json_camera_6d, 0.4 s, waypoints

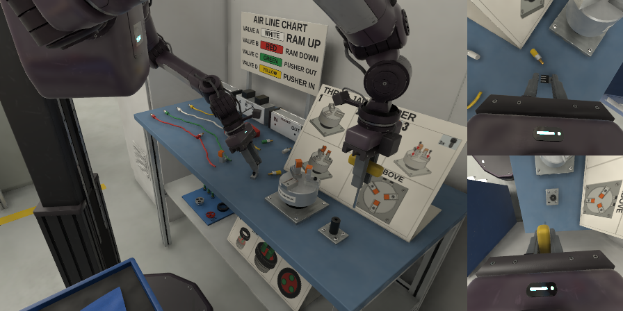R 258 47 630, 0 86 52, 80 -31 51, 17. L 71 24 1002, 49 84 25, -41 47 -78, 26. Base. Camera 581, 0 -86 -51
{"right": {"position": [0.258, 0.047, 0.630], "rotation": [-0.600, -0.412, 0.686, 0.800, -0.310, 0.514], "gripper": 0.017}, "left": {"position": [0.071, 0.024, 1.002], "rotation": [0.768, -0.280, -0.576, -0.413, 0.472, -0.779], "gripper": 0.026}, "base": [0.000, 0.000, 0.000]}

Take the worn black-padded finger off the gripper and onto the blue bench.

{"right": {"position": [0.258, 0.047, 0.630], "rotation": [-0.600, -0.413, 0.685, 0.800, -0.310, 0.514], "gripper": 0.000}, "left": {"position": [0.064, -0.017, 0.982], "rotation": [0.731, -0.224, -0.645, -0.503, 0.461, -0.731], "gripper": 0.032}, "base": [0.000, 0.000, 0.000]}
